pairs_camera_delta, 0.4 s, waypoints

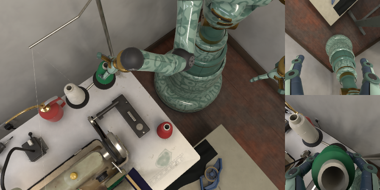R -135 -88 830, -61 8 79, 24 -93 28, 36, tips 0 -23 95, 0 24 96. L 421 -43 833, 0 28 96, -99 -12 3, 83, tips 0 50 96, 0 -49 97. Camera 1004, 0 -28 -96

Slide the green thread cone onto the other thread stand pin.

R: position x=-13 y=-16 z=+4 rotation rx=+0.1 ry=-0.1 rz=+0.7 grip=-15 thumb thumb_x=+0 thumb_y=+30 thumb_z=-13 index index_x=+0 index_y=-41 index_z=-24 | L: position x=+0 y=+0 z=+0
